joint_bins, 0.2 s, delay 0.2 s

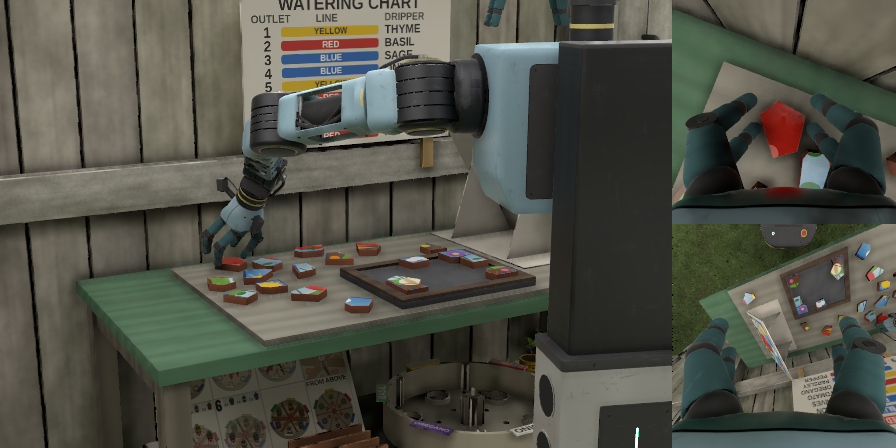R joints 147 6 -119 61 148 -104 -43, 443 -36 504, 0 0 -100, 0 100 0, 112, tips 19 -66 131, 19 66 131, -19 66 131, -19 -66 131. L joints 74 51 -99 55 -118 47 -28, 632 516 45, 41 35 -84, 65 -76 0, 54, tips 19 35 131, 19 -36 131, -19 -35 131, -19 35 131. Torso joints 737. Base. Camera -1264 549 545, 96 -13 -23, -14 -99 -1

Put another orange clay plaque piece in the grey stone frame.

128 128 128 128 128 128 128 255 128 128 128 128 128 128 128 128 128 128 128 128 127 127 128 127 128 127 127 96 128 127 128 128 130 128 128 129 128 128 127 128 128 128 128 128
